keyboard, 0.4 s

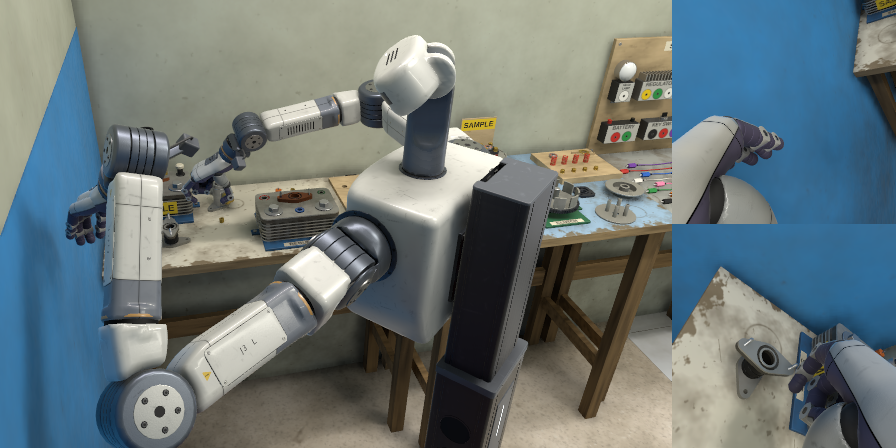R -292 765 1350, -3 99 10, -100 -2 -6, 36, tips 15 12 112, 15 82 113, 7 44 74, -10 41 66, -21 39 60. L -321 540 806, 0 100 0, 79 0 -61, 96, tips 15 12 123, 21 -106 124, 4 -106 125, -13 -107 122, -28 -104 102. Base. Camera 879, 2 52 86, 100 -3 0

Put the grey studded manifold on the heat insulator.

R> a75 f20 s13 i3 q9 l1 x1
